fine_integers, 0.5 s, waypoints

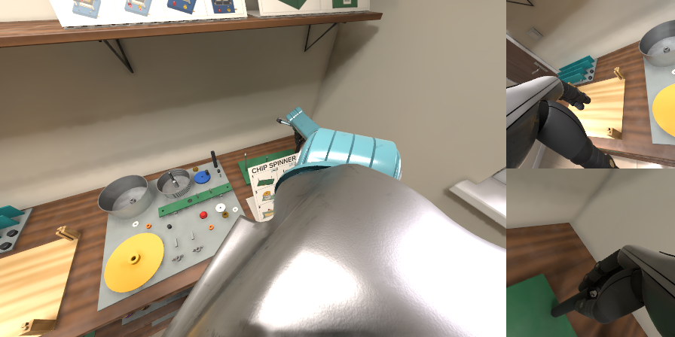R 178 -821 143, 0 0 -100, -33 -94 0, 10, tips 15 35 124, 24 59 125, 6 61 125. L 467 152 345, 0 0 -100, -100 0 0, 96, tips 15 12 123, 21 -106 124, 4 -106 125. Base. Head -62 47. Camera 58 -70 714, 32 -60 -73, -88 -47 0
17782,-82145,14292,-30975,5226,77,1020,1486,3458,12422,2393,5898,12550,591,6057,12451,46679,15229,34512,22220,-22207,-9,9600,1523,1198,12310,2117,-10567,12424,411,-10621,12529,0,0,0,-10811,8252

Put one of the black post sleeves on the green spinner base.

17788,-82138,12281,-30996,5225,59,0,1528,3979,12328,2397,5529,12461,596,5879,12395,46672,15226,34514,22218,-22206,-7,9600,1523,1198,12310,2117,-10567,12424,411,-10621,12529,0,-8,1,-10806,8253
